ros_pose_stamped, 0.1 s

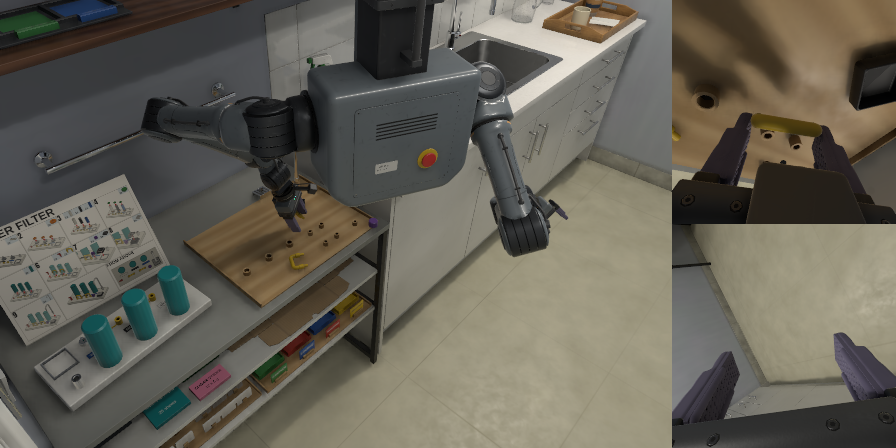R 18 -593 66, -4 -71 -70, -2 70 -71, 94. L 335 120 57, 8 -31 -95, 80 -54 24, 62. Base. Camera -892 445 1118, 71 -26 -65, -35 -94 0
right_pose: {position: {x: 0.0184, y: -0.5929, z: 0.0661}, orientation: {x: -0.001, y: -0.922, z: 0.387, w: 0.023}}
right_gripper: {position: 0.0940}
left_pose: {position: {x: 0.3347, y: 0.1198, z: 0.0567}, orientation: {x: 0.878, y: 0.451, z: -0.039, w: 0.159}}
left_gripper: {position: 0.0623}
base: {forward: 0.0000, left: 0.0000, turn_left: 0.000}

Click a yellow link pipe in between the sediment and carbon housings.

right_pose: {position: {x: 0.0185, y: -0.5930, z: 0.0661}, orientation: {x: -0.001, y: -0.922, z: 0.387, w: 0.023}}
left_pose: {position: {x: 0.3296, y: 0.1098, z: 0.0578}, orientation: {x: 0.901, y: 0.415, z: 0.016, w: 0.121}}
left_gripper: {position: 0.0523}
